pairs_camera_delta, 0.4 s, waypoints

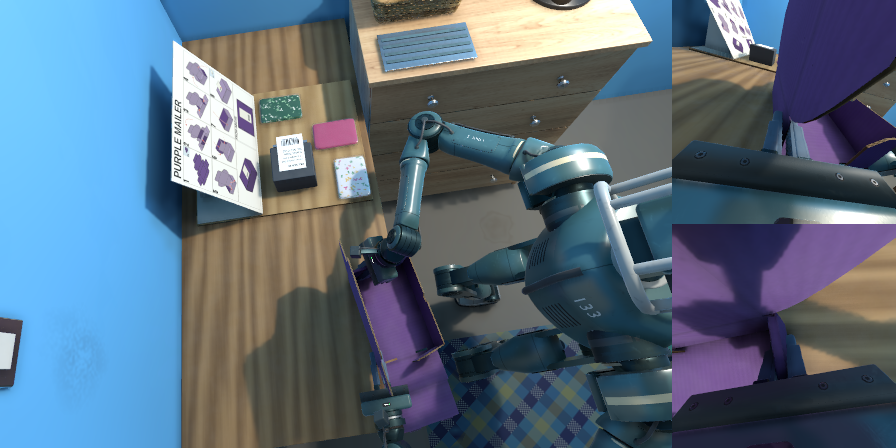R 63 134 1029, -43 46 78, -32 -88 34, 9. L 97 319 930, -16 -87 47, 98 -18 0, 7. Base. Camera 1822, -5 -35 -94

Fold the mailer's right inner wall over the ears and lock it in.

R: position x=+0 y=+0 z=+1 rotation rx=-0.3 ry=-0.3 rz=-0.5 grip=-8 | L: position x=+0 y=+1 z=+1 rotation rx=-0.2 ry=+0.4 rz=+0.9 grip=-1 | base forward=+0 left=+0 turn_left=+0.0
